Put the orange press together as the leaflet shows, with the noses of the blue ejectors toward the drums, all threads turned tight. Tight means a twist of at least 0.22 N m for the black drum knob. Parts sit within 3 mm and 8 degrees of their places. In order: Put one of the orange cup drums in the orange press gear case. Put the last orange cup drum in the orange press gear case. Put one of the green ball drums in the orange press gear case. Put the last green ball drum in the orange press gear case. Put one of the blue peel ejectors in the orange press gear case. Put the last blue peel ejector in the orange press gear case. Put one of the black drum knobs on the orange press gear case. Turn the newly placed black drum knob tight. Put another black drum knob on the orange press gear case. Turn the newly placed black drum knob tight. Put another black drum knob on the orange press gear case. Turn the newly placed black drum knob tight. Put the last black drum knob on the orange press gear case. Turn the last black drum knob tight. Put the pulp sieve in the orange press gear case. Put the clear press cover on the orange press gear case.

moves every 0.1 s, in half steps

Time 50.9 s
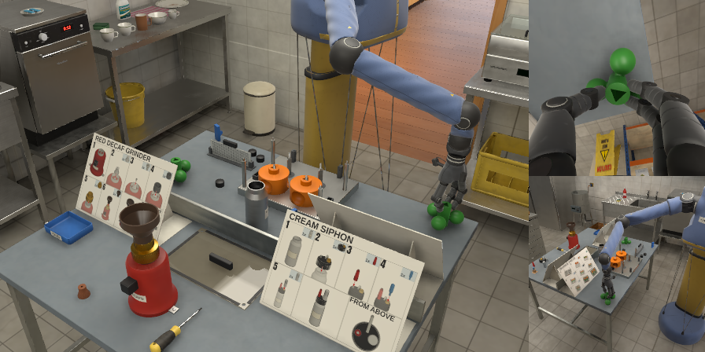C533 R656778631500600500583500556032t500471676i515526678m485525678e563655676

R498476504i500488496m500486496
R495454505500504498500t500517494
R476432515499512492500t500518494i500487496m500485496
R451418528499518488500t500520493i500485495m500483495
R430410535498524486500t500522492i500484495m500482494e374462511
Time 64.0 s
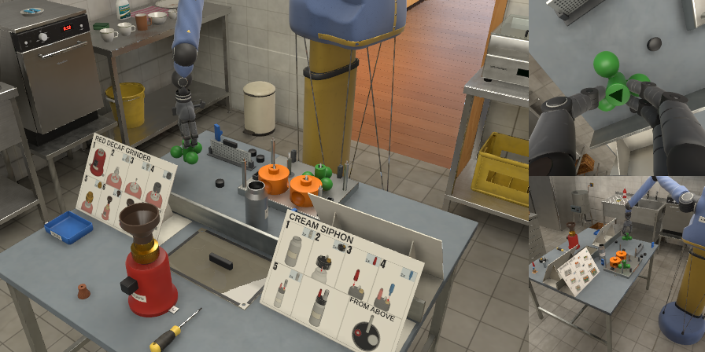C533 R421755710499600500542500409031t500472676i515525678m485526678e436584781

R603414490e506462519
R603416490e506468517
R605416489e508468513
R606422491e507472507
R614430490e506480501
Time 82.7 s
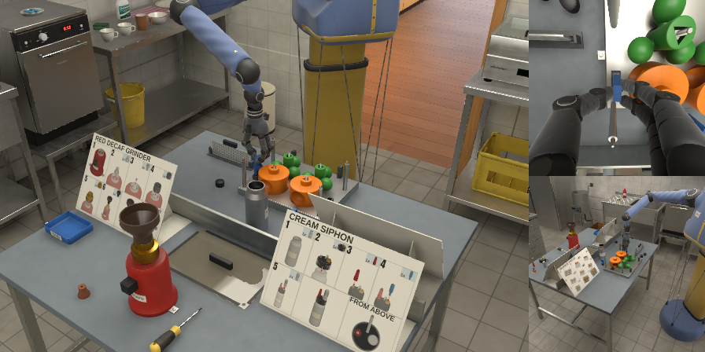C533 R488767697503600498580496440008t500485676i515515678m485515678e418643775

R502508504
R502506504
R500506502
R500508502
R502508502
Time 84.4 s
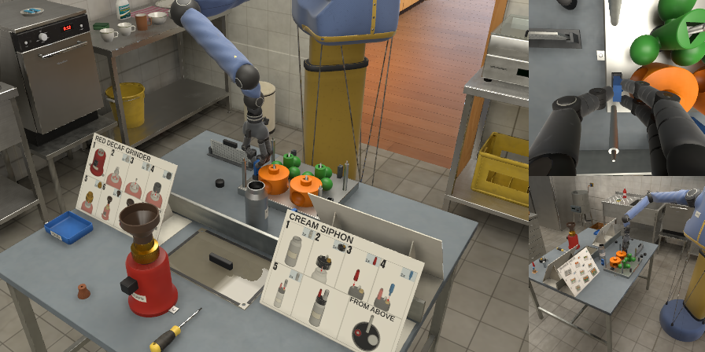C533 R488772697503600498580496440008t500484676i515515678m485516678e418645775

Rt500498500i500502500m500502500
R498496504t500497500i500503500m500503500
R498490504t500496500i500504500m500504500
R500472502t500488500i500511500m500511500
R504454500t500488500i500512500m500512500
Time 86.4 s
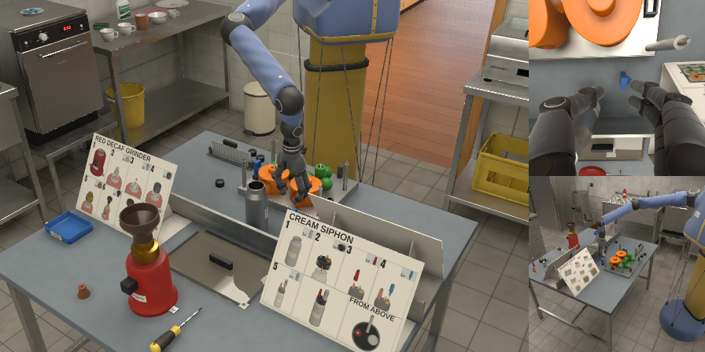C533 R518765630501600502576500436040t500468676i515530678m485530678e472647721

R505524489
R500514500
hold
hold
hold
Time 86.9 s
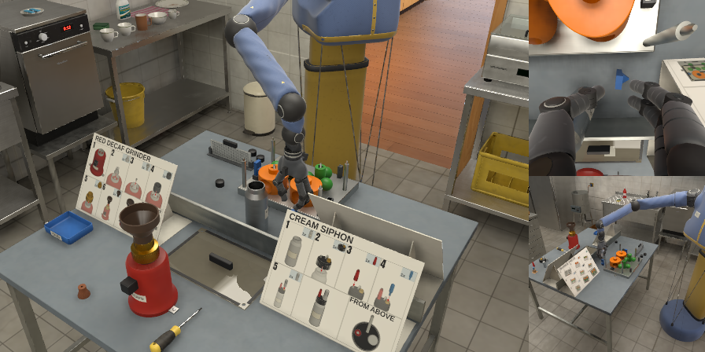C533 R519770626500600500576500436040t500468676i515530678m485530678e474648720

hold
hold
R502498502
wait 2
R502496504
hold
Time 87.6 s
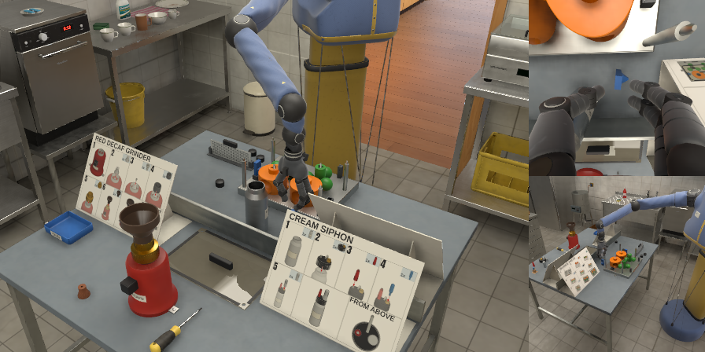C533 R519770626500600500576500436040t500468676i515530678m485530678e475649720

R502498504t500504500i500496500m500495500
R507508505500504502500t500505500i500495500
R509522507500506502500m500495500
R509532507500506500500t500505500i500495500m500495500
R505536505500504500500t500505500i500495500m500495500
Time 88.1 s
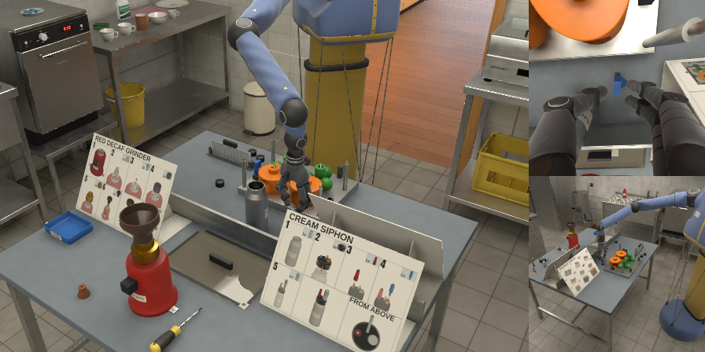C533 R521775627500600500574500433029t500473676i515525678m485525678e477651720

R500528504i500495500m500495500
R500518502t500505500i500495500m500495500
Rt500504500i500495500m500495500
R502500504t500504500i500495500m500495500
Rt500504500i500495500m500495500
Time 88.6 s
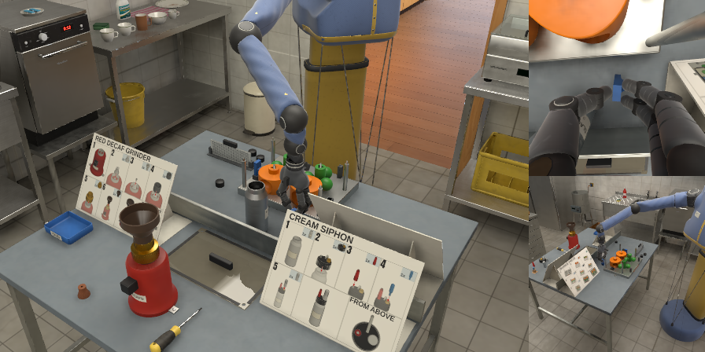C533 R521780627500600501574501433014t500481676i515517678m485517678e478654720

Rt500504500i500495500m500495500
Rt500499500i500495500m500494500
Rt500507497i500495498m500494497
Rt500516493i500489495m500489495
Rt500524489i500485493m500485493
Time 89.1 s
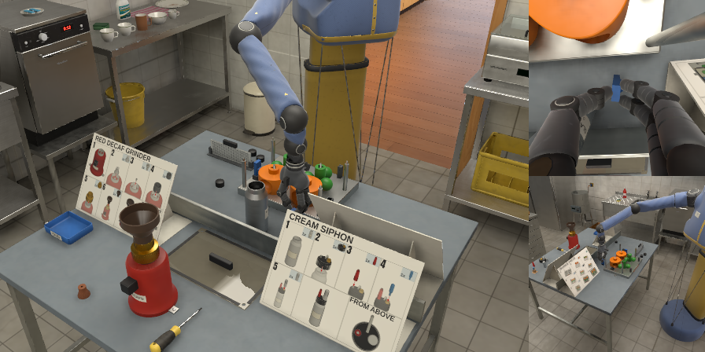C533 R521780627500600501574500433009t500483676i515514678m485514678e478654720

Rt500522490m500485493
Ri500484493m500484493
hold
hold
R502474504
R502448504
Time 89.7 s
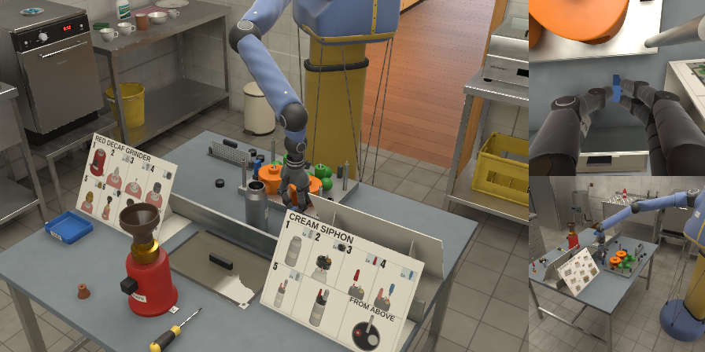C533 R521777627500600500574500433008t500483676i515514678m485514678e478654720

R500418502
R500394502e483450496
R502382504e485444494
R502382504e489444493
R504394502e497438490
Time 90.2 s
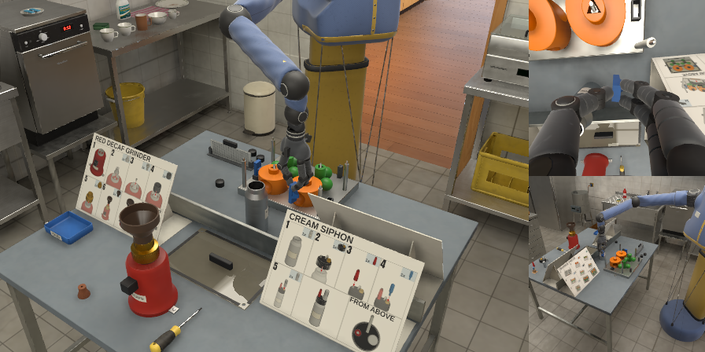C533 R521749627500600499574500433008t500483676i515514678m485514678e470640721

R504412502502498500500e503432488
R502432502500484498500e497430494
R502448504496468497500e486444504
R507456507492450497500e479464509
R512460513490438497500e473478513
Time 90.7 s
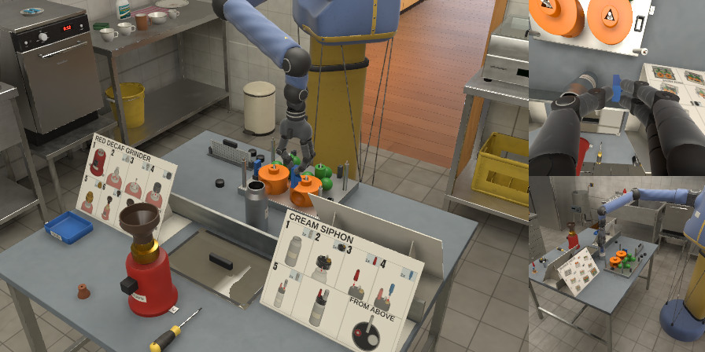C533 R522734628502600495590496457008t500483676i515514678m485514678e464623722

R518464516490434497500e472482519
R524470519490436497500e476482517
R531480522490436499500
R533484522492434503500
R533490524495434505500
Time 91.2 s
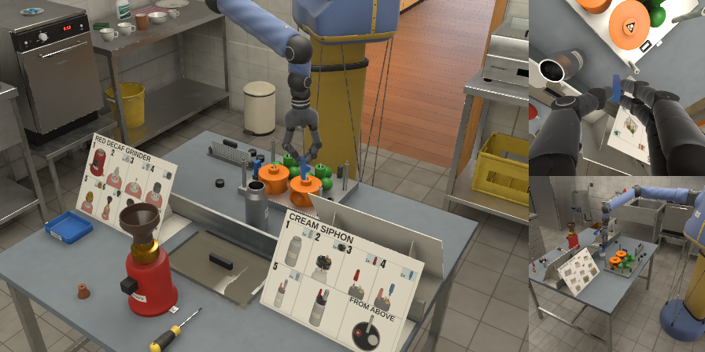C533 R529728632507599489598495518008t500483676i515514678m485514678e458618726

R535494524497436506500
R535498524497434506500e511490491
R535500524497434506500e513486490
R533500524497434506500
R533502524497434506500
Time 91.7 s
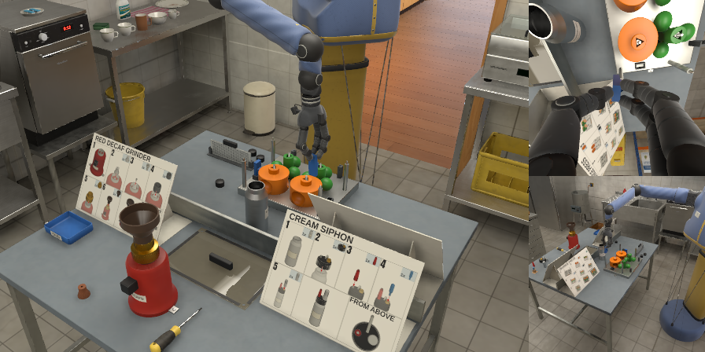C533 R537729638507599490574502568008t500483676i515514678m485514678e460614725

R535502524495434507500
R535502524495436507500
R535504524497436506500e521488487
R533506524497436508500
R531508524497434508500
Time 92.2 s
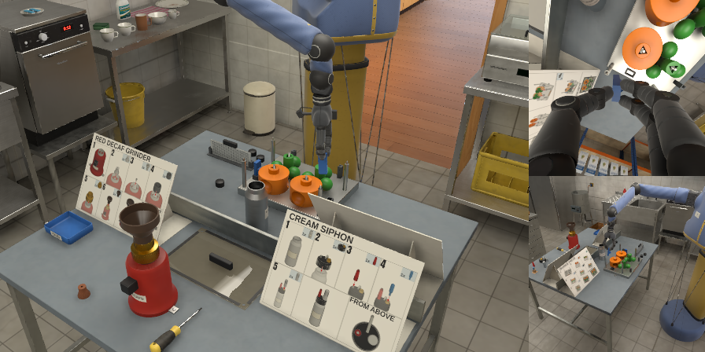C533 R546732644506599490514509599008t500483676i515514678m485514678e463611722

R531510522497434506500
R531514520499434506500
R528518519501434508500
R526524517505436509500e545492474
R522528515507436511500
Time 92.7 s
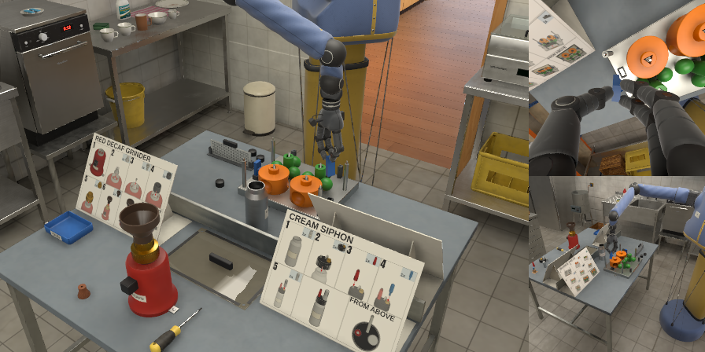C533 R553738649503600494453507588008t500483676i515514678m485514678e471609718

R517528510507434511500
R513530507509438509500
R507538505509450507500
R502542502504466503500
R500548504502482502500
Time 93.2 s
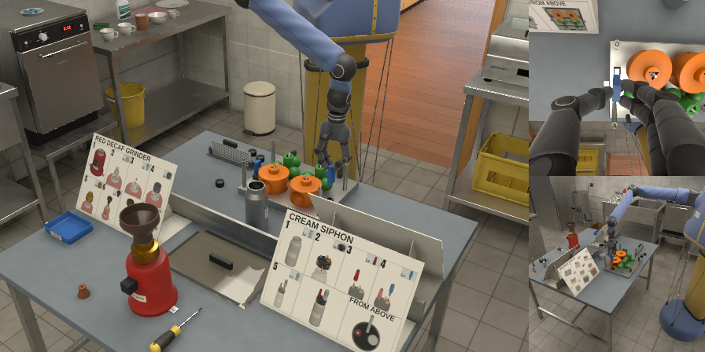C533 R555747650498600501419498559008t500483676i515514678m485514678e482610712

R500552504
R502552504
R502548502
R500540502e515526492
R500528502
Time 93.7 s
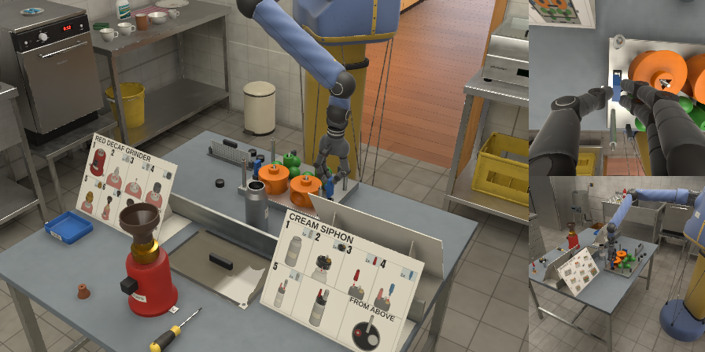C533 R555762650498600502418497557008t500483676i515514678m485514678e486618710

R502512504
hold
hold
hold
hold
R500500504498498500500
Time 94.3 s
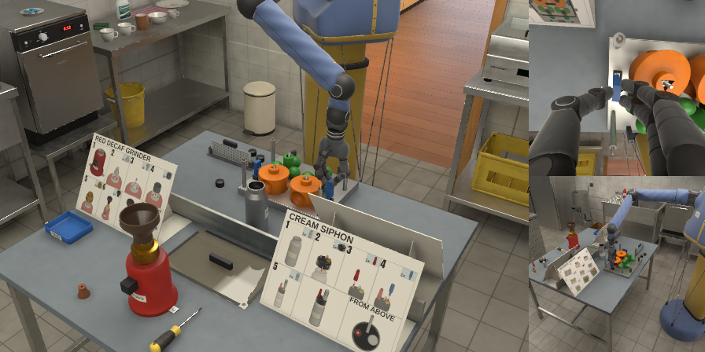C533 R555764650498600501418497557008t500483676i515514678m485514678e487619710

R499504508496498500500
R497506510496498500500
R497504508496496500500
R499506506
R500508504
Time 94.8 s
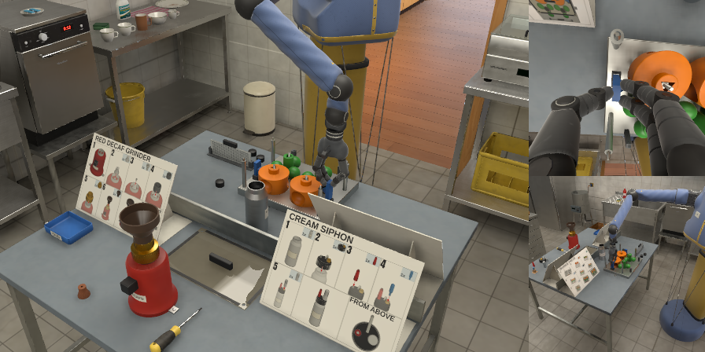C533 R555766651498600498416499555008t500483676i515514678m485514678e485620711

R502510502
R502508502
R500508504
R500508504
R500508502
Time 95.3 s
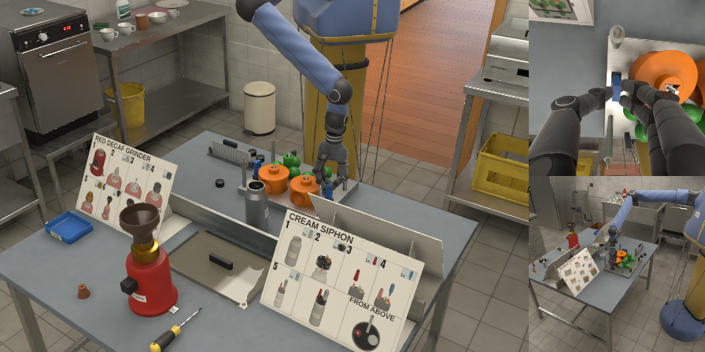C533 R555769651498600499417499555008t500483676i515514678m485514678e486622711

R500508502
R502508502t500520491i500483492
R502508502
R502506502
R502496504
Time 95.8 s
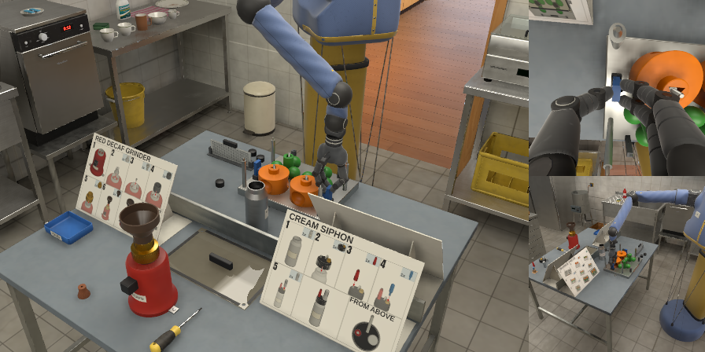C533 R554772651498600498417499555008t500483676i515514678m485513678e486624711

hold
hold
hold
hold
hold
R500496502500502502500t500514494i500488495m500489495
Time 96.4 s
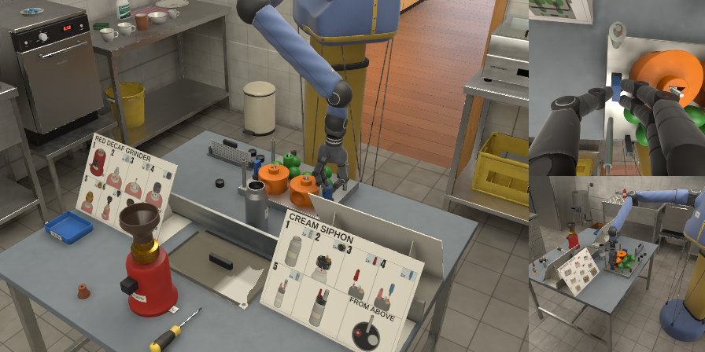C533 R555771651498600499417499555008t500483676i515514678m485513678e486623711

Rt500504499i500496499m500497499
R502496502500500500500t500499500i500501500m500501500
Rt500498500i500502500m500502500
R504496502t500497500i500503500m500503500
R504490502t500496500i500505500m500505500
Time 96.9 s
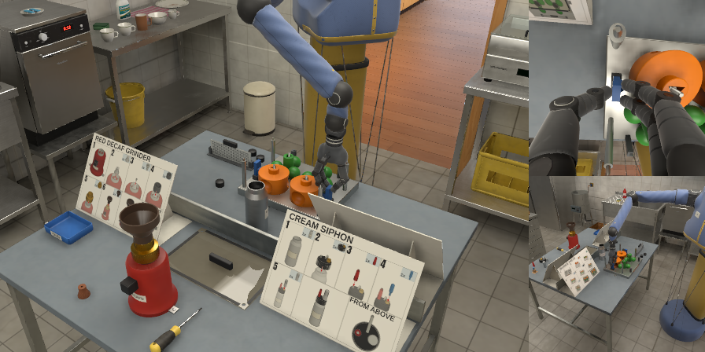C533 R555771651497600499417498556013t500481676i515517678m485516678e487623710

R504472502t500486500i500514500m500514500
R500450504t500479500i500521500m500521500
R479438513500498500500t500483500i500518500m500519500
R455440524500496500500
R422448538502496500500
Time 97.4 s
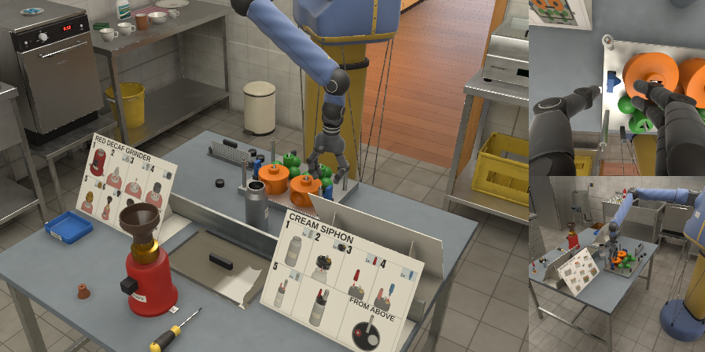C533 R550760653497600498416499554055t500460676i515538678m485538678e479616714

R395460549502496500500i500502500
R383470552502494500500e399478561
R380474555502494500500e401478566
R384474556502496500500e408480570
R384474556502496500500
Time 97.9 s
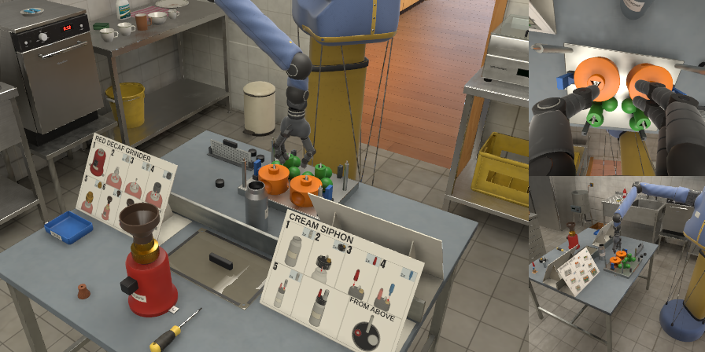C533 R519751666498600498414499550058t500459676i515539678m485540678e451609731

R386474556502494500500
R382474557502494500500
R380474555502494500500
R384474554e430498587
R384474554502496502500
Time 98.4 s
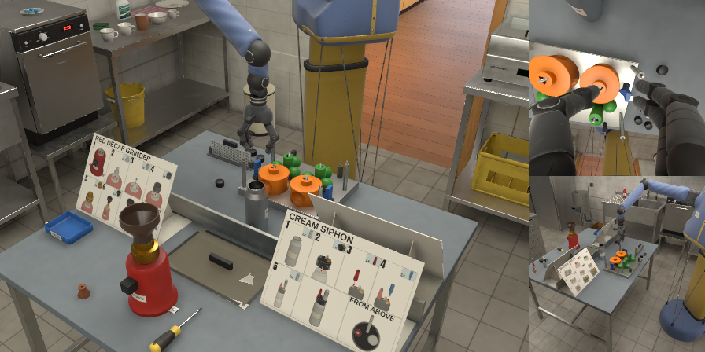C533 R486745681499600499411500546058t500459676i515539678m485540678e427607757

R384474554502494502500
R386478554502494500500e436530602
R387484552502496500500e449532595
R399506548502496502500
R424534537
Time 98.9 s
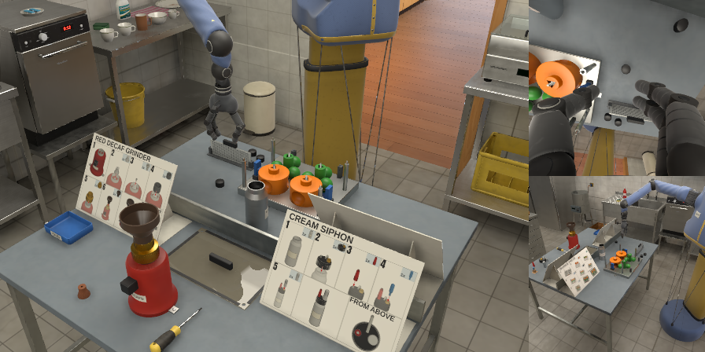C533 R455742694500600500409500541058t500459676i515539678m485540678e411614784

R454568522500498502500
R479600511500498500500
R495614505
R498616504e526518445
R500596502498500502500
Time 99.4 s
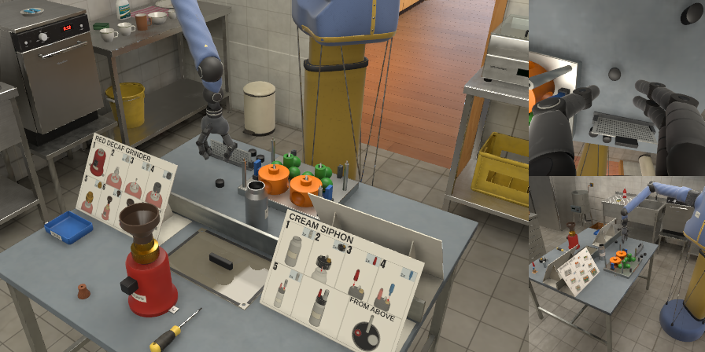C533 R448768697500600501408499540058t500459676i515539678m485540678e413618779

R502576504
R502554504
R502534504e505530493
R502514502e502520500
R500502504e502512498
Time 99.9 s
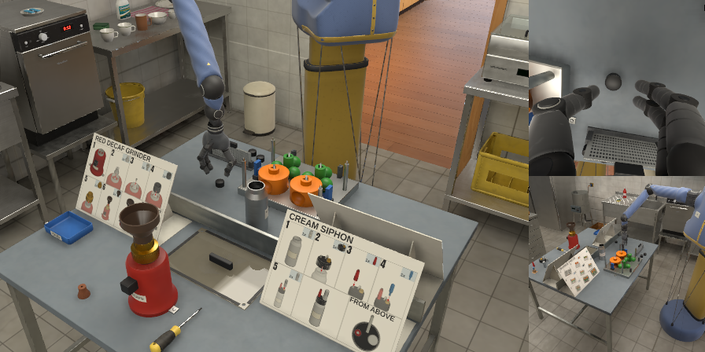C533 R448783697499600501408499540058t500459676i515539678m485540678e416624773

Re502502498
hold
hold
R508512497t500504500i500496500m500496500
R511528495500500498500t500505500i500495500m500495500e512526482
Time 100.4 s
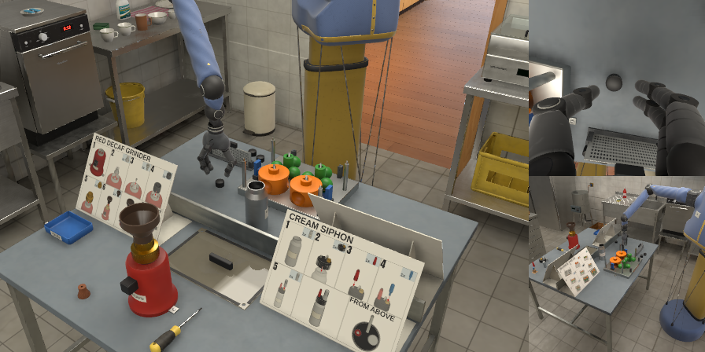C533 R448784697499600500408499540057t500460676i515539678m485539678e417624772

R511538495i500495500m500495500e512532484
R504540500t500505500i500495500m500495500e511532489
R504532502t500505500i500495500m500495500e509528491
R500524504498500500500t500505500i500495500m500495500
Rt500505500i500495500m500495500
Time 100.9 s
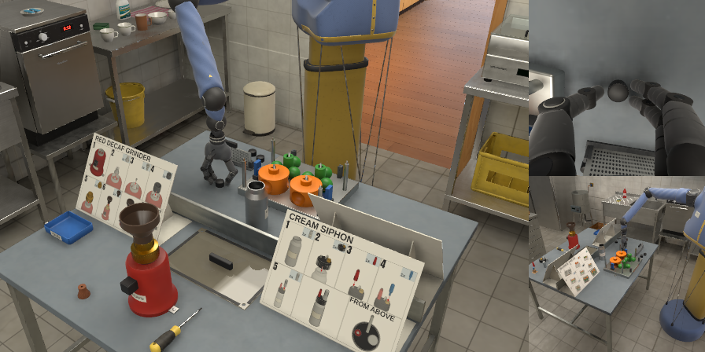C533 R450794696500600500408500540041t500468676i515531678m485531678e419632770

R502498502t500505500i500495500m500495500
R502496504t500505500i500495500m500495500
Rt500505500i500495500m500495500
Rt500505500i500495500m500495500
Rt500499500i500495500m500499500
